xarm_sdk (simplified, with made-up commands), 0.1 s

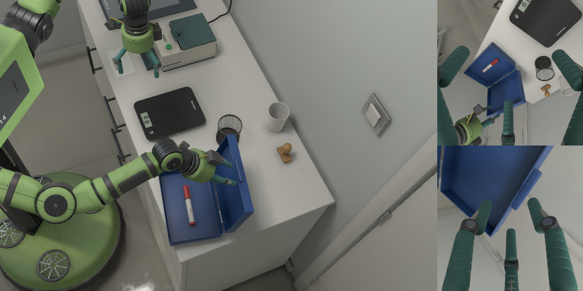R 679 121 248, 60 36 -72, -16 93 33, 52. L 343 288 355, 6 -11 -99, -27 95 -12, 102. Camera 784 -448 1480, -11 46 -88, 92 37 8
right.set_servo_cartesian([679.2, 121.5, 248.1, 155.4, 38.0, 173.9])
right.set_gripper_position(430)
left.set_servo_cartesian([343.4, 287.6, 354.9, -172.9, 1.8, -163.9])
left.set_gripper_position(850)

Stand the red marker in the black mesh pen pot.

right.set_servo_cartesian([667.6, 59.9, 251.1, 155.5, 37.8, 174.1])
left.set_servo_cartesian([356.7, 311.9, 321.0, -166.1, 0.3, -148.3])
left.set_gripper_position(783)
